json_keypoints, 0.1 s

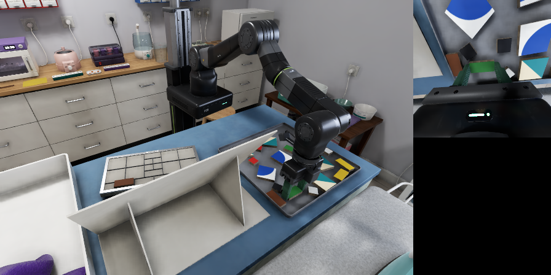R 766 -221 23, 0 0 -100, 17 99 0, 56. Base. Camera 944 -711 541, -62 52 -58, 64 77 1
{"arm": {"points": [766.5, -221.2, 142.7, 759.8, -259.0, 22.8, 772.5, -183.7, 22.7]}, "base": [0.0, 0.0, 0.000]}

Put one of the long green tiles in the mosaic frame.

{"arm": {"points": [766.4, -220.9, 147.6, 760.6, -253.8, 27.7, 771.7, -188.4, 27.6]}, "base": [0.2, 0.1, 0.000]}
